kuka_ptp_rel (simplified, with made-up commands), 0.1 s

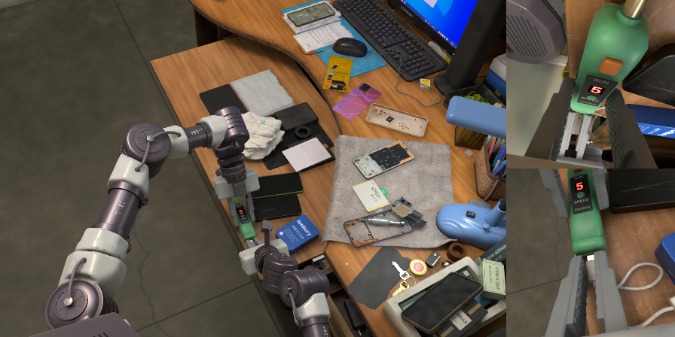R joints 63 -9 -73 74 -48 -22 -113, 486 317 673, 15 75 -65, 98 -19 0, 11. L joints 98 51 -120 61 -74 51 -4, 501 374 676, -14 -56 -82, 97 -23 0, 34. Torso joints 480. Camera 146 -228 1833, 32 51 -80, 84 -54 0

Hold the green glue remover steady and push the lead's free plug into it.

R: PTP_REL {A1 0.05, A2 -0.27, A3 -0.06, A4 -0.35, A5 0.10, A6 0.04, A7 -0.07}
R: GRIP(0.0)
L: GRIP(14.7)
